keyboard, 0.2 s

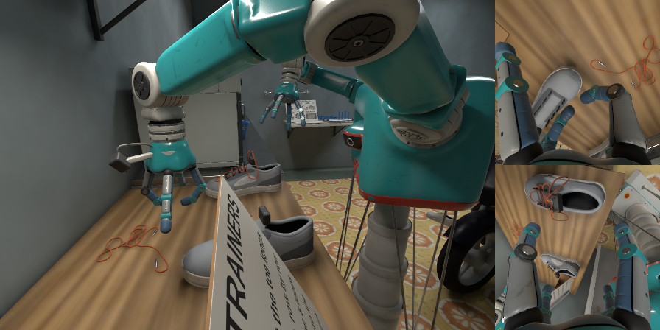R 111 110 807, -22 92 -34, 87 2 -50, 126, tips 0 -73 123, 73 0 123, 0 73 123, -73 0 123. L -139 206 406, -1 100 -1, -99 -1 -13, 17, tips 0 15 111, 96 0 109, 0 -15 111, -93 0 111. Base. Camera 364, -1 30 95, 100 3 0

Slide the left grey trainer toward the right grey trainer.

L> d29 r15 w9 e15 x1
